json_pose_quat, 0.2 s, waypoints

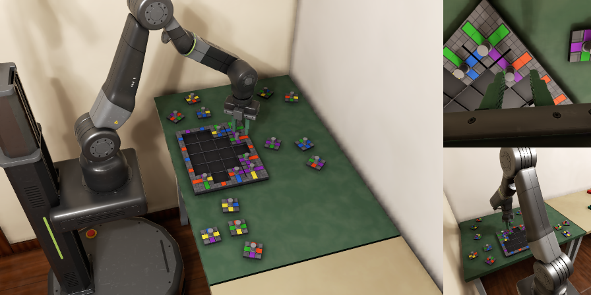R 535 25 62, 0 0 -100, 81 -59 0, 34. Base. Camera 143 -1078 1079, 20 70 -69, 96 -28 0
{"arm": {"position": [0.535, 0.025, 0.062], "rotation": [0.001, 0.891, 0.454, -0.001], "gripper": 0.034}, "base": [0.000, 0.000, 0.000]}

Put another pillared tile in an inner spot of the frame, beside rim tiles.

{"arm": {"position": [0.574, 0.008, 0.074], "rotation": [0.001, 0.879, 0.477, -0.001]}}
